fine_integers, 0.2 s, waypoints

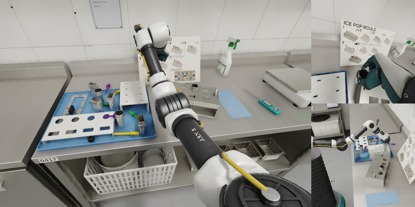R 654 -513 1114, 24 14 -96, 46 -89 -1, 16, tips 14 25 124, 15 67 125, 7 45 63, -10 43 56, -22 42 50. Base. Head -38 39. Camera 76 -58 1468, 59 -48 -65, -62 -78 2
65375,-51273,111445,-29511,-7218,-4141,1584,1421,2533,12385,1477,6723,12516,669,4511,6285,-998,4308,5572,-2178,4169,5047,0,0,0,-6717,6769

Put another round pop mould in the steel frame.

61838,-55236,110996,-30085,-5389,-3267,103,1520,3626,12118,1645,5560,12225,671,4514,6278,-1011,4333,5564,-2135,4171,5038,-1,4,6,-6708,6768
